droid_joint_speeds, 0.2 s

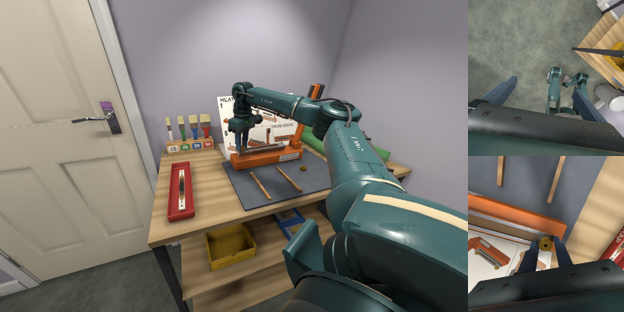R joints 114 61 -107 69 -81 98 1, 504 -472 104, 0 0 -100, -12 99 0, 31. L joints -6 125 36 119 -46 94 -136, 309 279 220, 0 0 -100, 0 -100 0, 110. Torso joints 250. Base. Head -42 29. Camera 96 -61 384, 65 -58 -49, -67 -74 0

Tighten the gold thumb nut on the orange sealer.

[-0.10, 0.02, 0.16, 0.02, -0.08, 0.05, -2.13, 0.72, 0.00, 0.00, 0.00, 0.00, 0.00, 0.00, 0.00, 0.00, 0.000, 0.000, 0.000, 0.00, 0.00, 0.00]
